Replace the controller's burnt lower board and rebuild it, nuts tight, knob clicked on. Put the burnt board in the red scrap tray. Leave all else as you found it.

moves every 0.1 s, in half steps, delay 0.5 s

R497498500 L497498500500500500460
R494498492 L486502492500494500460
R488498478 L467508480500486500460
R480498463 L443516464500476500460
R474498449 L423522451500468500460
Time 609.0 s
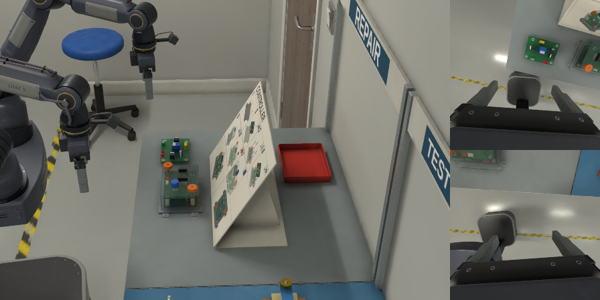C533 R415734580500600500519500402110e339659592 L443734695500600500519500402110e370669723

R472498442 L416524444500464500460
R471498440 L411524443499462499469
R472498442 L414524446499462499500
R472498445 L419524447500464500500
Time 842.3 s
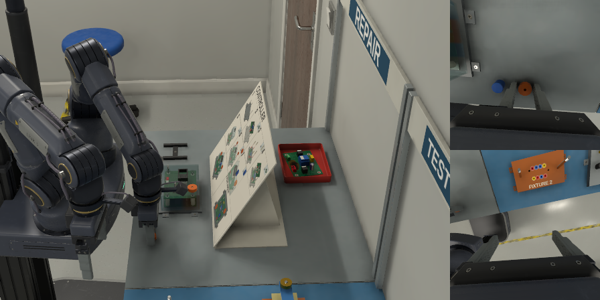C533 R433733508500600500492500400110e380658563 L453783580500600500504500400026e414678630

L500488503
L500478503
L499466501
L497460506501496501500
L499452521500472500500
L503448541500444500500
L507444563500420500500
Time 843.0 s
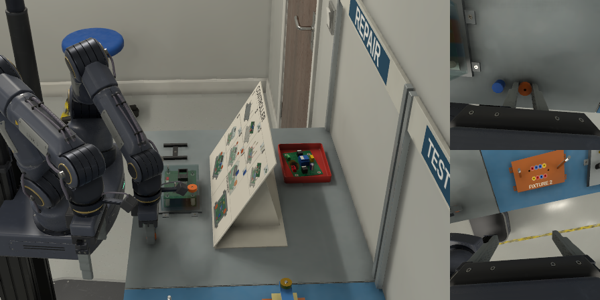C533 R433733508500600500492500400110e380658563 L454782580500600500504500400025e414677631

L508442580500406500500
L508452592500402500500
L510464596501402501500e459476536
L511474600501400501500e460482529
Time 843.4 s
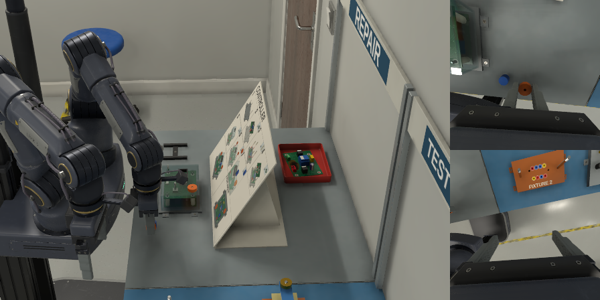C533 R433733508500600500492500400110e380658563 L454773583500600500518500402025e410672636

L510484602500400500500
L511492603500400500500
L511498606503398500500
L511504600503404500500
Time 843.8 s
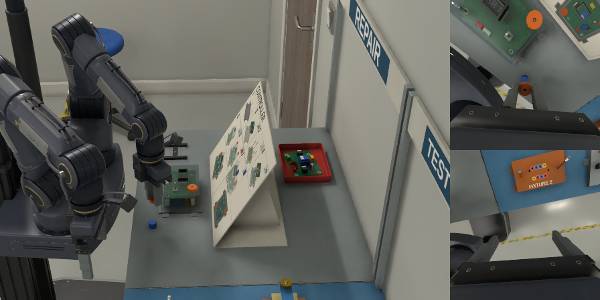C533 R433733508500600500492500400110e380658563 L456762600500600499577500436025e402665645

L509510593501410499500
L507520569500428500500
L503526547501446501500
L504518522501472499500
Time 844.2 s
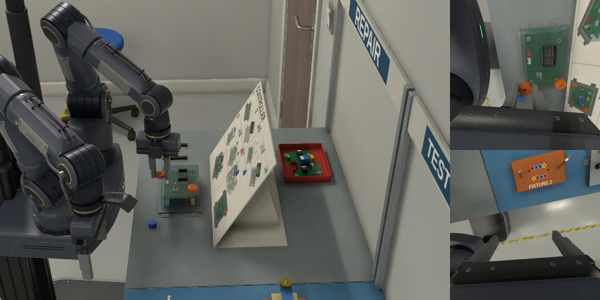C533 R433733508500600500492500400110e380658563 L459759622500600499600500506025e396662651

L500506508501490499500
L499500501
hold
hold
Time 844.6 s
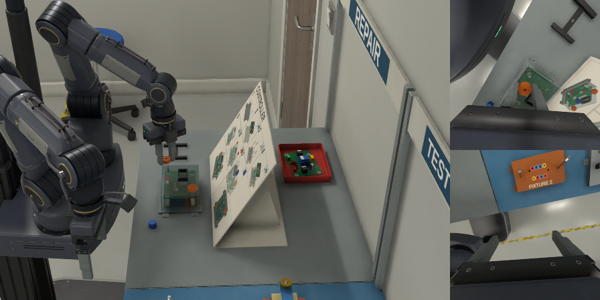C533 R433733508500600500492500400110e380658563 L460762639500600499578501562025e395663649

hold
L499504501
L499508501
L499510501
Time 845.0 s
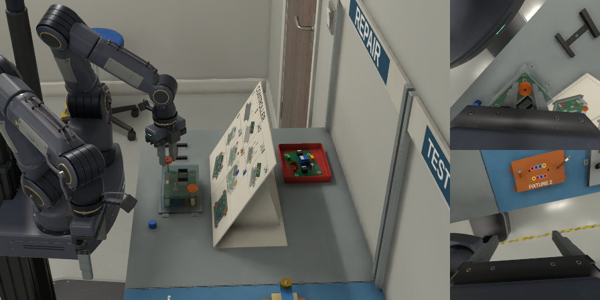C533 R433733508500600500492500400110e380658563 L461764640500600500573500568025e395663648

L500510503
L500508503
hold
hold
hold
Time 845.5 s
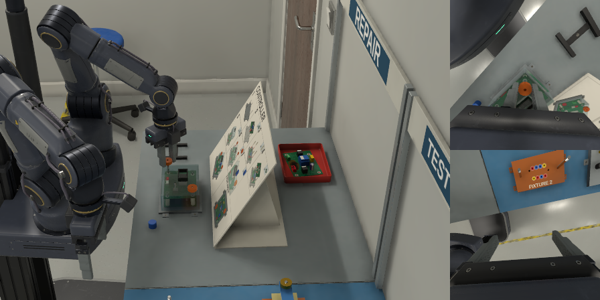C533 R433733508500600500492500400110e380658563 L461766640500600500573500568025e396664647

L499504501500454500500e497508486
L499510501500422500500e499510480
L499508501500486500500e512492511
L499502501499570499500e524476544
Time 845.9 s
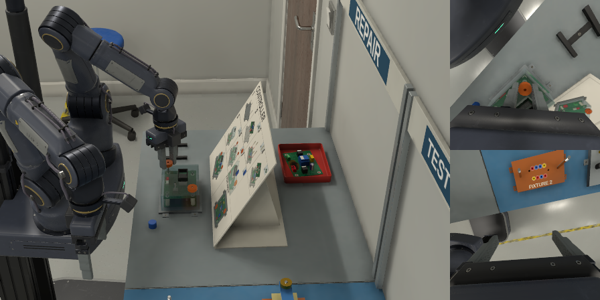C533 R433733508500600500492500400110e380658563 L461767640500600500573500568025e397664647

L499502501497610500500e534470567
L499502501499618501500
L499502501500620500500
L499502501499620501500
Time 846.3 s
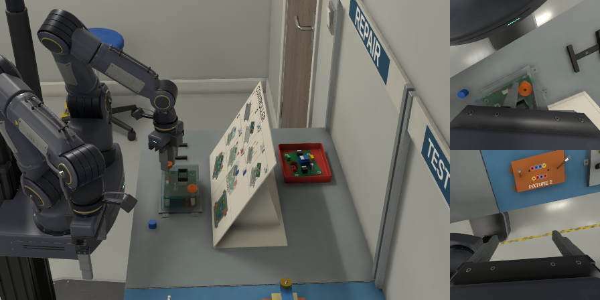C533 R433733508500600500492500400110e380658563 L461768640500600500554500584025e397664646

L499502501499620501500
L499502501499620501500
L499502501499618501500
L499502501500622500500
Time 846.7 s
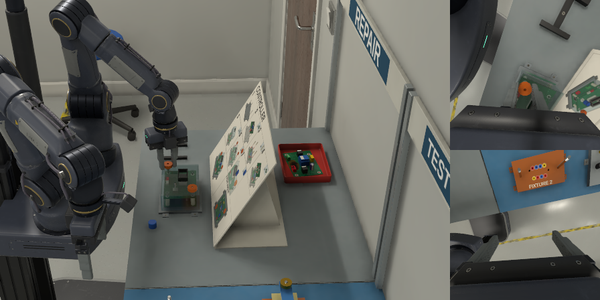C533 R433733508500600500492500400110e380658563 L461768640500600500600500505025e404659659

L499502501500620500500
L499502501499620501500
L499502501499622501500
L499502501500620500500
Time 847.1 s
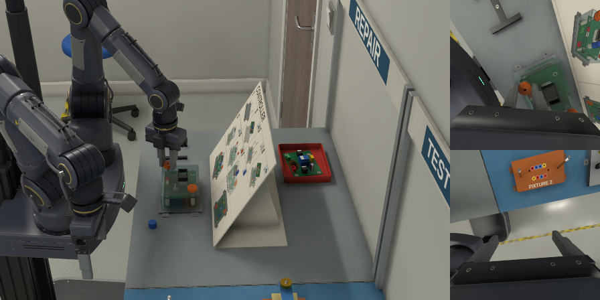C533 R433733508500600500492500400110e380658563 L461768640500600500568500427025e411657670

L499502501500620500500
L499502501500620500500
L499502501500622500500
L499502501500622500500
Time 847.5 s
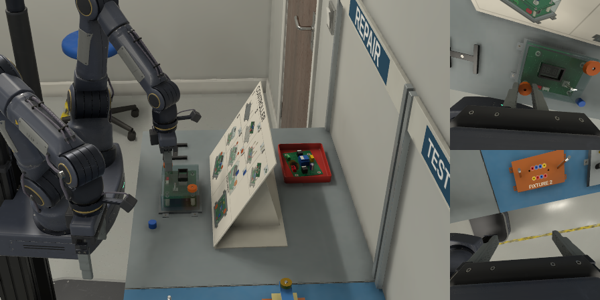C533 R433733508500600500492500400110e380658563 L461768640500600500498500400025e417656678

L499502501500624500500e518504516
L499502501500622500500
L499502501499618499500
L499502501499622499500
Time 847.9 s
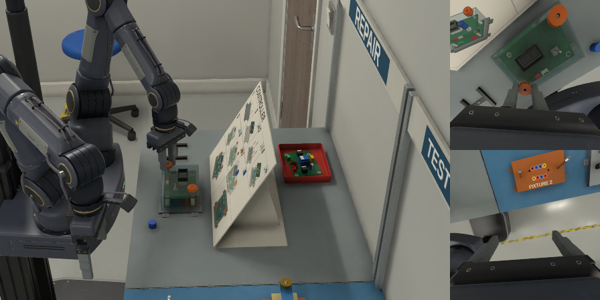C533 R433733508500600500492500400110e380658563 L461768640500600500422500437025e422657684

L499502501500622500500
L499502501500622500500
L499502501499620499500
L499502501499620499500
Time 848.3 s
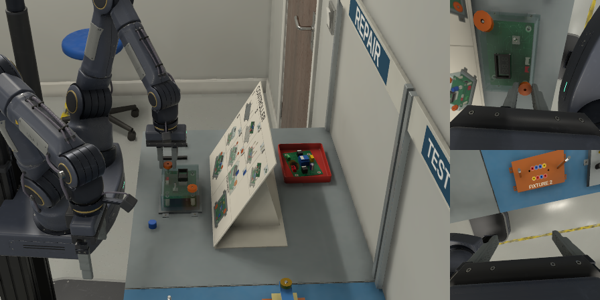C533 R433733508500600500492500400110e380658563 L461768640500600500402500520025e425658688

L499502501499622499500e515508514
L499502501499620499500
L499502501499622499500
L499502501499616499500
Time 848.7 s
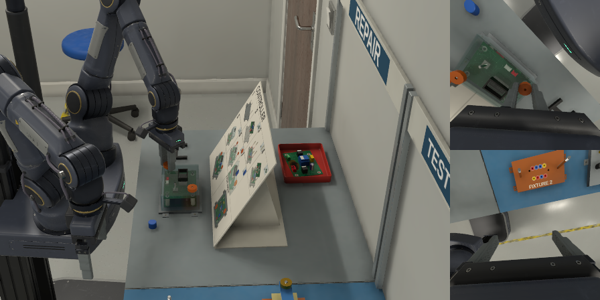C533 R433733508500600500492500400110e380658563 L461768640500600500463500593025e430660692

L499502501499588499500
L499502501500558500510
L499502501500528500508
hold
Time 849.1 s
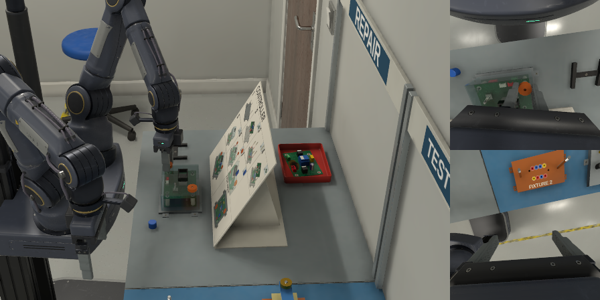C533 R433733508500600500492500400110e380658563 L461768640500600500539500592025e433662696

hold
hold
hold
hold
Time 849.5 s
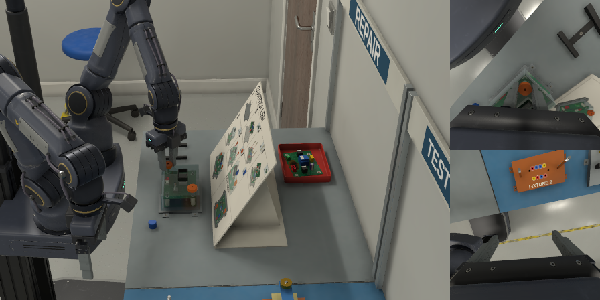C533 R433733508500600500492500400110e380658563 L461768640500600500575500566025e435663698

hold
L499498501500452500500
L497496503500404500500
L497496503500382500500
L499498501500382500500
L499500501500382500500e478488480
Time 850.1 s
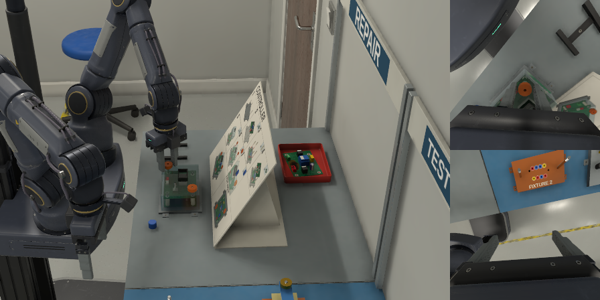C533 R433733508500600500492500400110e380658563 L461769640500600500576500565033e435663698

L499500501500380500500
L499498501500384500500
L499498501500384500500
L499500501500382500500
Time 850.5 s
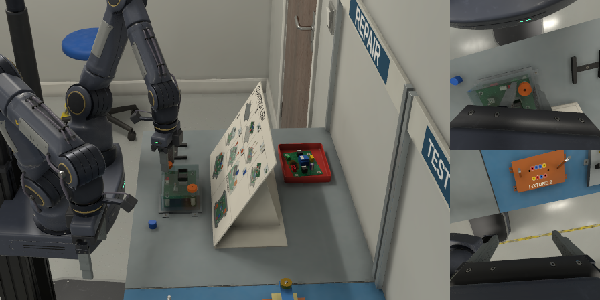C533 R433733508500600500492500400110e380658563 L461768640500600500508500600033e432661695

L499500501500384500500
L497500503500384500500
L497498503500384500500
L499498501500382500500e479492475
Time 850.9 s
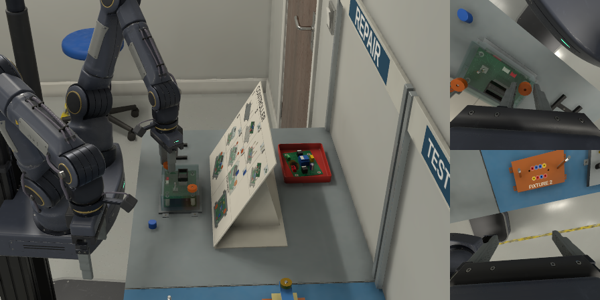C533 R433733508500600500492500400110e380658563 L461768640500600500428500569033e428659691

L499500501500380500500
L499500501500382500500
L499498501500382500500
L499498501500384500500
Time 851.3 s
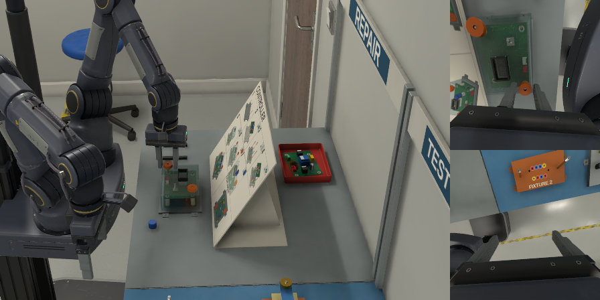C533 R433733508500600500492500400110e380658563 L461768640500600499402500478033e424658687

L499500501500384500500
L499500501500384500500e476498467
L499498501500380500500
L499498501500380500500
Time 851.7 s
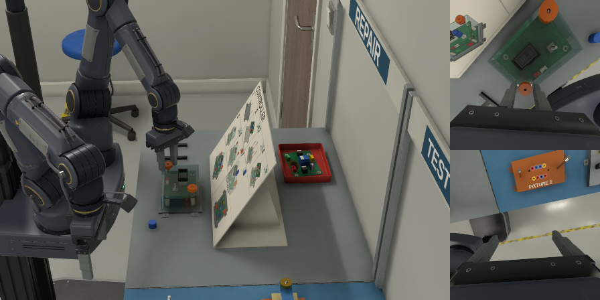C533 R433733508500600500492500400110e380658563 L461768640500600500446500416033e420657682

L499500501500384500500
L497500503500384500500
L497500503499382499500
L499500501499382499500e467508453
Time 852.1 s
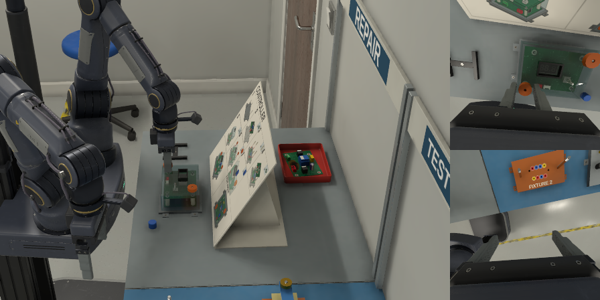C533 R433733508500600500492500400110e380658563 L461768640500600500531500405033e415656675

L499498501500384500500
L499498501500384500500
L500500503500384500500
L500500503500386500500
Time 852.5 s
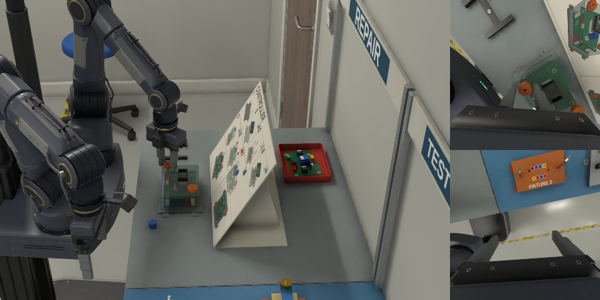C533 R433733508500600500492500400110e380658563 L461768640500600500593500463033e410657668

L499500501500388500500
L499500501500414500500e472524447
L497500503500446500481e475526450
L497500503500474500500
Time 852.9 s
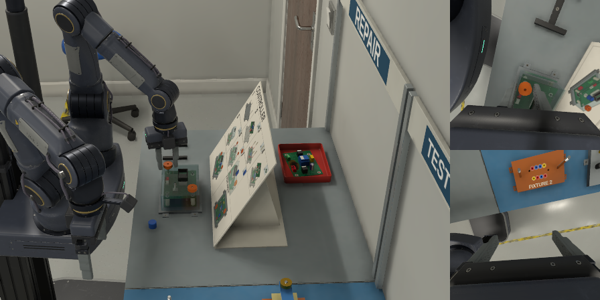C533 R433733508500600500492500400110e380658563 L461768640500600500588500547033e403660656

hold
L500498503
hold
hold
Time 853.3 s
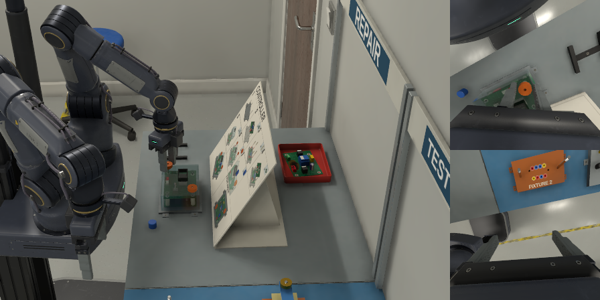C533 R433733508500600500492500400110e380658563 L461768640500600500540500592033e397665645

hold
hold
L500498503500550500500
L500498503500598500500
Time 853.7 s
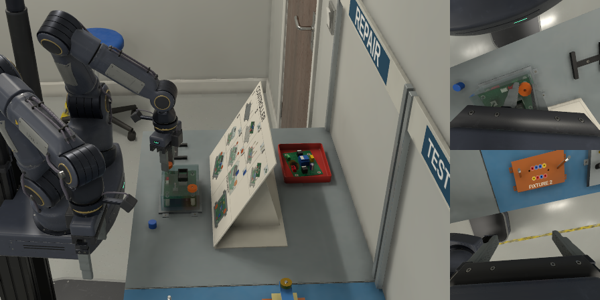C533 R433733508500600500492500400110e380658563 L461768640500600500539500592024e396666644

L500498503500618500500
L499498501500618500500
L499498501500620500500
L499498501499620501500
L499498501499616501500
L499498501499618501500
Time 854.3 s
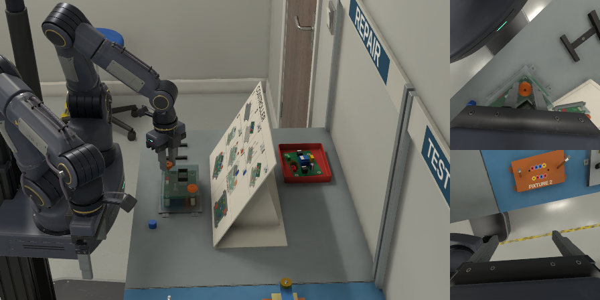C533 R433733508500600500492500400110e380658563 L461768640500600500582500557024e400661652

L499498501499618501500
L499498501499616501500e526496537
L499498501499618501500
L497498503500616500500
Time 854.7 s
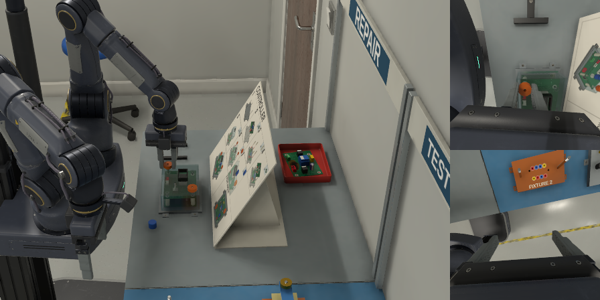C533 R433733508500600500492500400110e380658563 L461768640500600500596500472024e407657664

L497498503500616500500
L497498503500616500500
L497498503500618500500
L497498503500616500500
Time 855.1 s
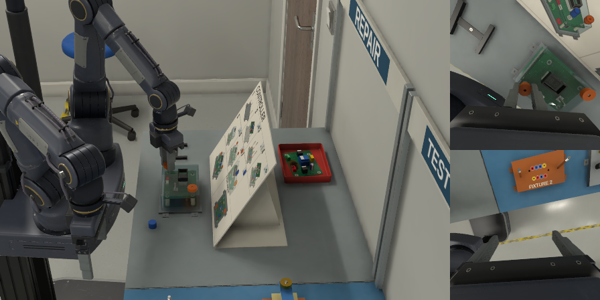C533 R433733508500600500492500400110e380658563 L461768640500600500539500408024e413656673

L497498503500618500500
L497498503500616500500
L497498503500618500500
L499498504500620500500e513504518
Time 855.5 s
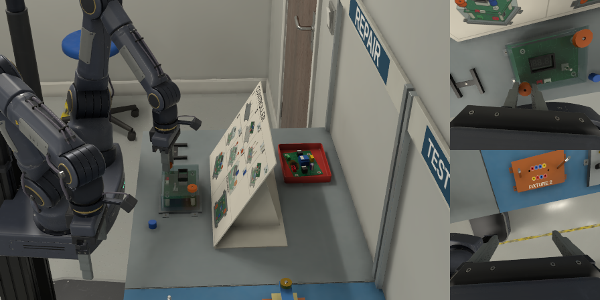C533 R433733508500600500492500400110e380658563 L461768640500600500455500411024e419657680

L499498504500618500500
L499498504500618500500
L499498504500620500500
L499498504500616500500
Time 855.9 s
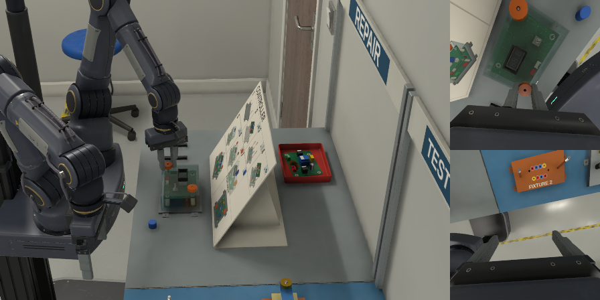C533 R433733508500600500492500400110e380658563 L461768640500600500402500478024e423658686

L500498503500616500500
L500498503499616499500
L500498503499618499500
L500498503499620499500e512506514
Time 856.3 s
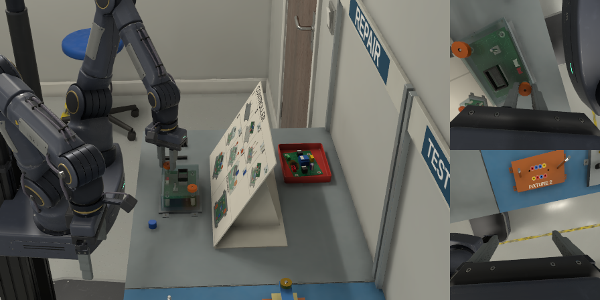C533 R433733508500600500492500400110e380658563 L461768640500600500421500562024e427659689

L500498503499616499500
L500498503499610499500
L500498503499586499500
L500498503499556499510
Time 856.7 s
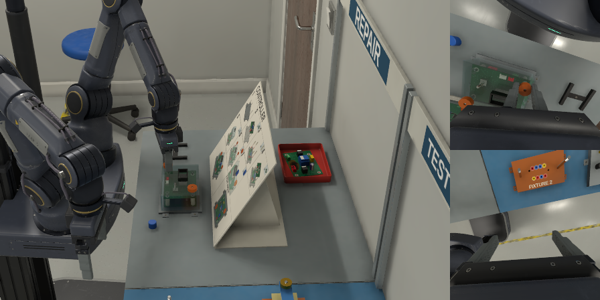C533 R433733508500600500492500400110e380658563 L461768640500600500497500600024e431661694

L499498501499526499509
L499498501500508500500
hold
hold
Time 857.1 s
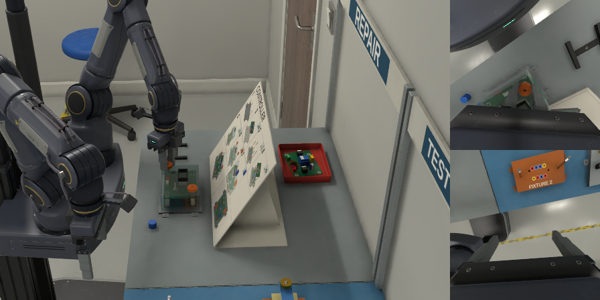C533 R433733508500600500492500400110e380658563 L461768640500600500568500573024e434662696

L499500501
hold
hold
L499500501499450499500
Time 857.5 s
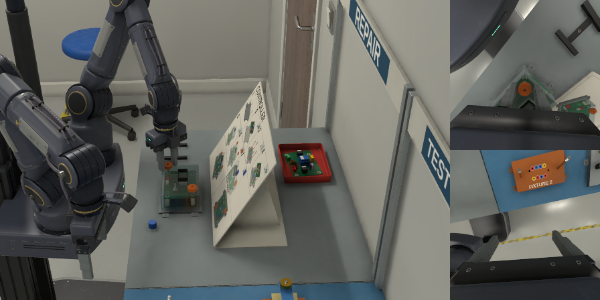C533 R433733508500600500492500400110e380658563 L461768640500600500577500564033e434662697

L499500501500402500500
L497498500500384500500
L499498501500384500500
L497498503500382500500
L499498501500382500500e479490478
L497498500500382500500
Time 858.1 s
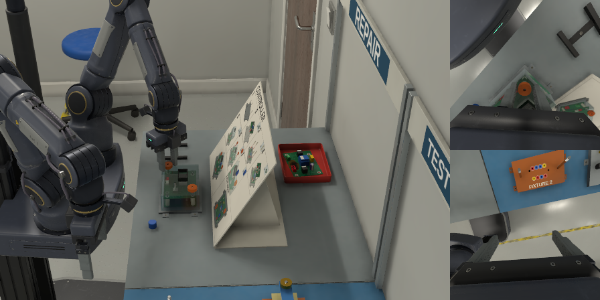C533 R433733508500600500492500400110e380658563 L461769640500600500558500581033e433662696

L499500501500382500500
L499500501500384500500
L499500501500382500500
L499498501500380500500
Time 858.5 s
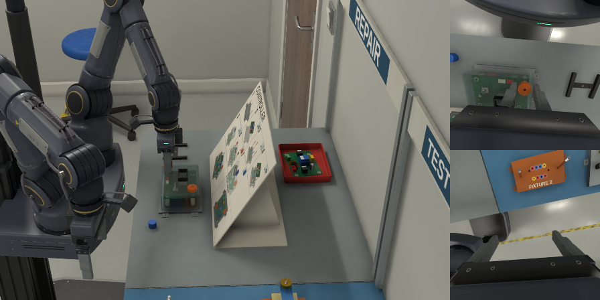C533 R433733508500600500492500400110e380658563 L461768640500600500465500594033e429660692

L497498503500380500500
L497498503500382500500e479494475
L499500501500380500500
L499500501500384500500
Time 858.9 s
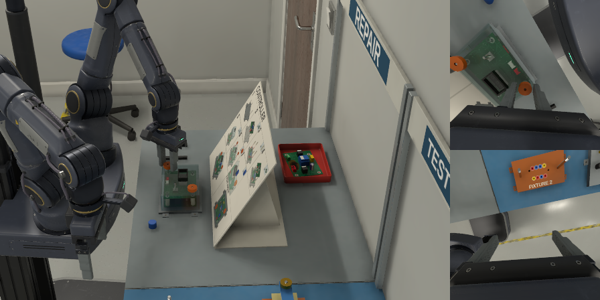C533 R433733508500600500492500400110e380658563 L461768640500600500406500533033e426658688

L499500501500384500500
L499498501500384500500
L499498501500380500500e475498468
L499500501500380500500
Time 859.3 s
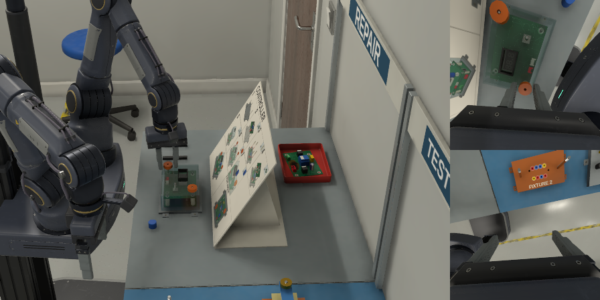C533 R433733508500600500492500400110e380658563 L461768640500600500410500457033e421657683

L499500501500384500500
L499498501499382499500
L497498503499384499500
L497500503500382500500e470504456
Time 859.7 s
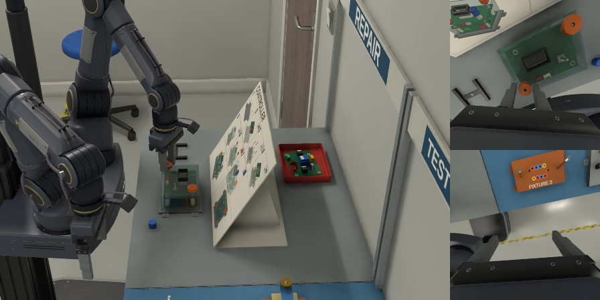C533 R433733508500600500492500400110e380658563 L461768640500600500476500403033e417656677

L499500501499382501500
L499500501500382500500
L499500501500382500500
L499500501500382500500
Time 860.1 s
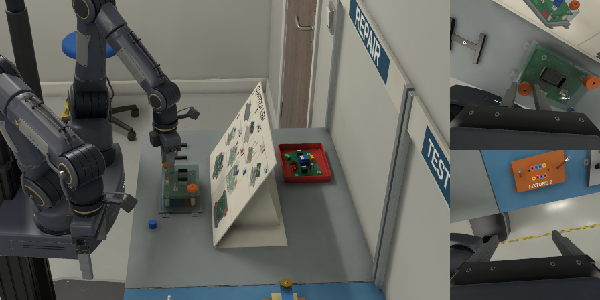C533 R433733508500600500492500400110e380658563 L461768640500600500559500419033e411656670

L500498503500380500500
L500498503500384500500
L499500501500388500500
L497500503500416500500
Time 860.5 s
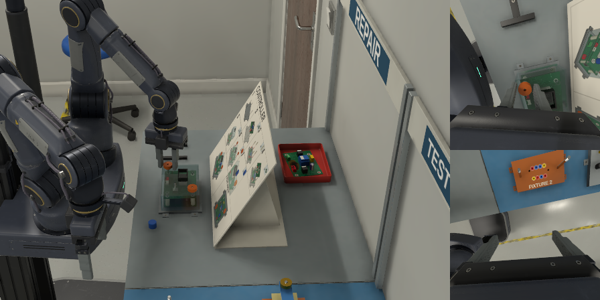C533 R433733508500600500492500400110e380658563 L461768640500600500600500493033e405658660

L497500503500444500482
L497500503500474500500
L499500501
L500498503500500500500
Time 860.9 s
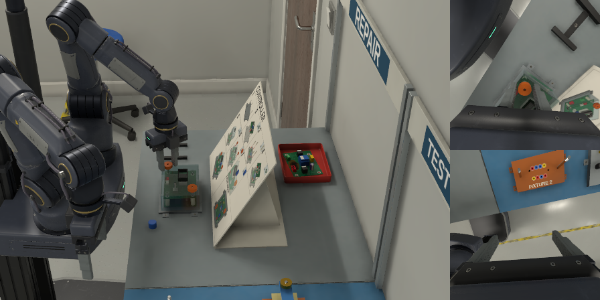C533 R433733508500600500492500400110e380658563 L461768640500600500569500573033e399663648

hold
hold
hold
hold
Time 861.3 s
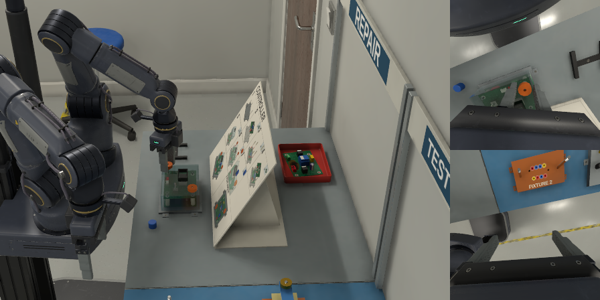C533 R433733508500600500492500400110e380658563 L461768640500600500539500592026e396665644

L500500503500548500500
L500500503500598500500
L500500503500616500500
L499500501499618499500
L499500501499616499500
L499500501500618500500
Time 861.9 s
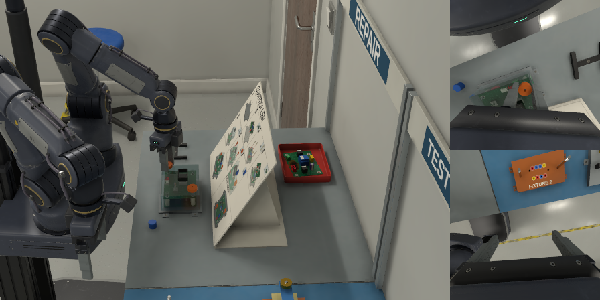C533 R433733508500600500492500400110e380658563 L461768640500600500552500586025e398664646

L499500501500620500500
L499500501500618500500
L499500501500618500500e526494543
L499500501499618501500
